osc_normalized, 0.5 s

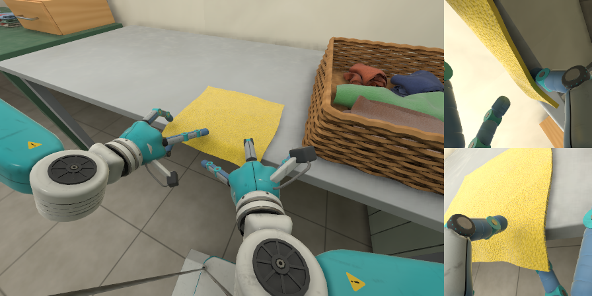R 360 30 9, 91 23 -34, -28 -26 -92, 31, tips 0 -23 122, 92 0 112, 0 21 121, -92 0 112. L 389 225 10, 94 -3 -34, -34 -15 -93, 31, tips 0 23 121, 92 0 112, 0 -21 121, -95 0 109. Base. Head 17 49. Camera 151 23 264, 63 20 -75, 30 -96 0

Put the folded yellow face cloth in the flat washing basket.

[-0.025, 0.006, 0.058, 0.000, 0.000, 0.000, 0.65, 0.000, 0.043, -0.012, -0.004, 0.000, 0.003, 0.000, -0.055, -0.014, 0.004, 0.000, 0.003, -0.021, -0.001, 0.057, 0.000, 0.000, 0.000, 0.78, 0.000, -0.073, -0.024, -0.018, 0.000, 0.018, 0.000, 0.097, -0.034, 0.008, 0.000, 0.014, 0.000, 0.000, 0.000, 0.000, 0.000]
